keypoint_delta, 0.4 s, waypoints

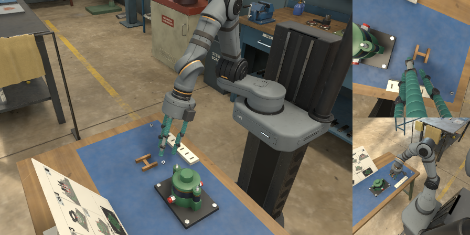R -24 655 718, -24 94 -23, -96 -26 -5, 48. Base. Camera 1580, 1 59 81, 100 -2 0

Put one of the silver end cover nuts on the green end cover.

R464543468535496554580531554 B500500500
